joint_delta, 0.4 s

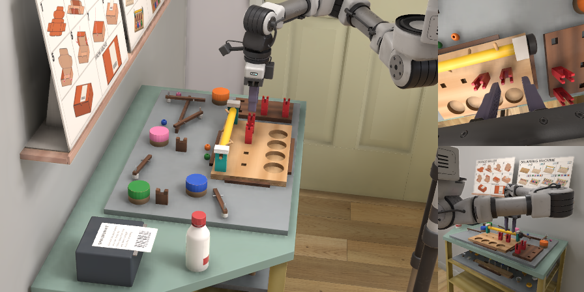R joints 54 97 -81 125 -80 94 -117, 622 63 111, 1 0 -100, 17 -99 0, 38. Torso joints 617. Base. Camera 226 1707 953, 24 -83 -50, -95 -31 4

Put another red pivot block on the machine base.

R629485519511501523384500
